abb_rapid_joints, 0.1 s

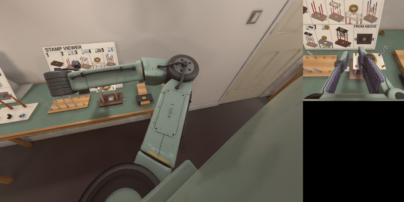R joints 62 107 -79 129 56 -89 -88, 766 -40 172, 75 -30 -58, -37 -93 0, 24. Torso joints 586. Base. Camera 221 -45 515, 56 -38 -74, -56 -83 0
MoveAbsJ [62.4,107.2,-78.7,128.9,56.1,-88.5,-88.3], vmax, fine, tool0;
g_MoveTo 23.8;
Set_torso [586.2];
Set_base [0.0,0.0,0.0];

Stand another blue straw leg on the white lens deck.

MoveAbsJ [52.3,107.4,-82.5,125.7,54.6,-92.2,-83.2], vmax, fine, tool0;
Set_base [0.1,0.1,0.0];
